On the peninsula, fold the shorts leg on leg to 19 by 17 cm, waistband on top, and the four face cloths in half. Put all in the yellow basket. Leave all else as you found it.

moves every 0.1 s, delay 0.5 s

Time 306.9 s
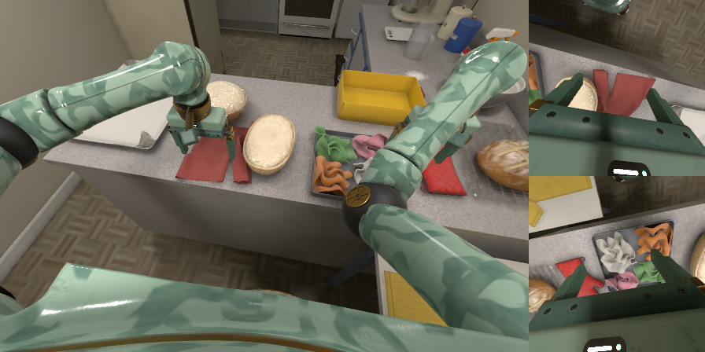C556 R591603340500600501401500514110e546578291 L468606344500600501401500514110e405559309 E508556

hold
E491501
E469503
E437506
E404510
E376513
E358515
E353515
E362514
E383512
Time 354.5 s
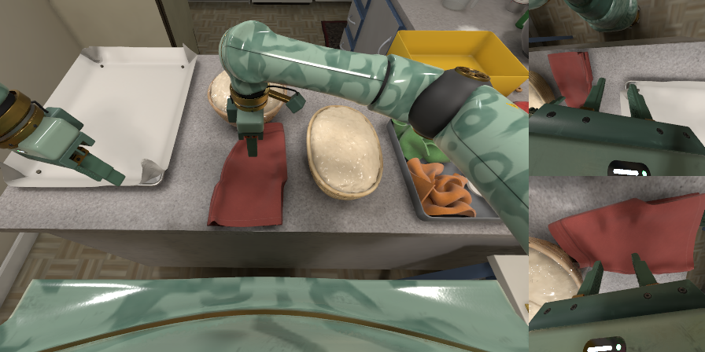C560 R497604335500600500501500400050e566554313 L437583301526597501408524531040e368542254 E500560

R500519498500499500500
R500512499
hold
L500499500
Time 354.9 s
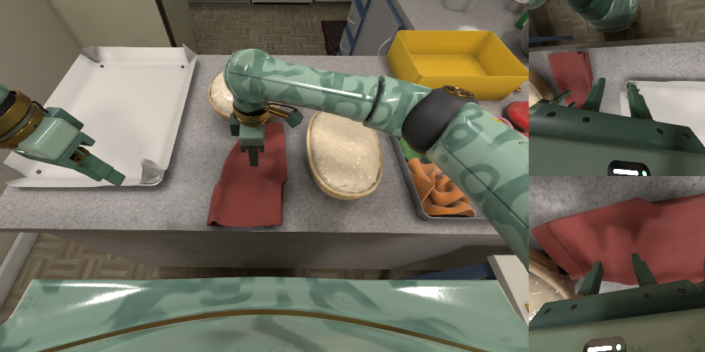C560 R497614334500600500503500400050e566560311 L437583301526597501408524531040e368542254 E500560

hold
hold
hold
R500500500
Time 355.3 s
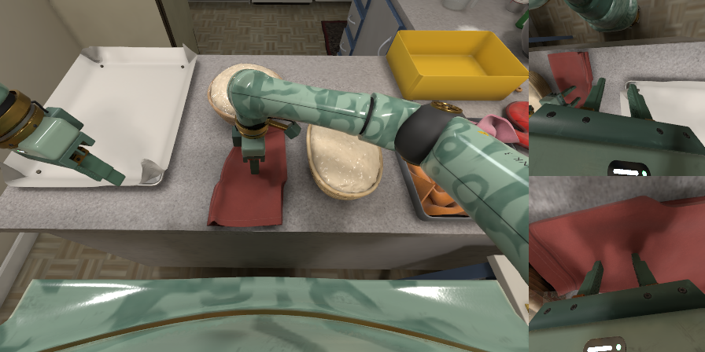C560 R498621334500600500504500400050e565565309 L437583301526597501408524531040e368542254 E500560

R500501500
R500502499
R501503499
R501503500
R500503500
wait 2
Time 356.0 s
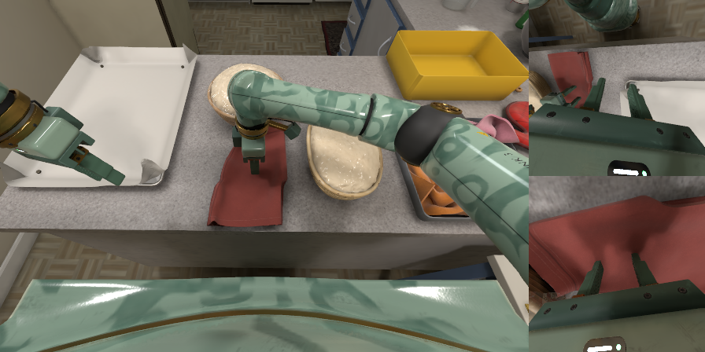C560 R498621334500600500504500400050e565565309 L437583301526597501408524531040e368542255 E500560

R501502500500500500490
R501502500500500500490 L500500500
R500503499500500500503
hold
R501502499500500500491
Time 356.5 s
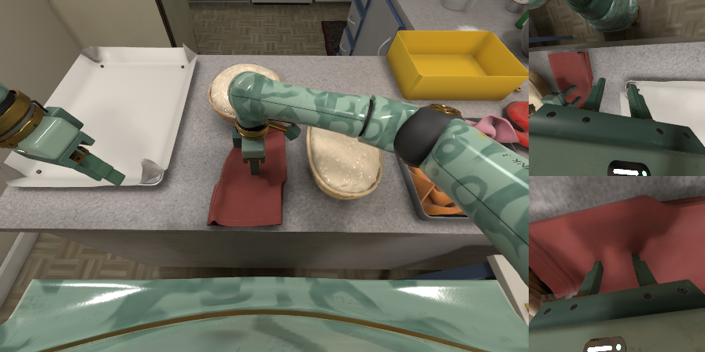C560 R497622334500600500504500400050e565565309 L437583301526597501408524531040e368542255 E500560

hold
hold
R500503500500500500503
R500503500500500500495
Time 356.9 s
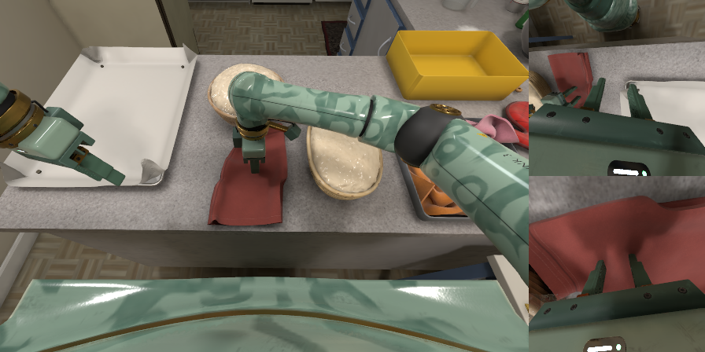C560 R497622334500600500504500400043e566565309 L437583301526597501408524531040e368542255 E500560

hold
R501502500
hold
R501503499500500500493
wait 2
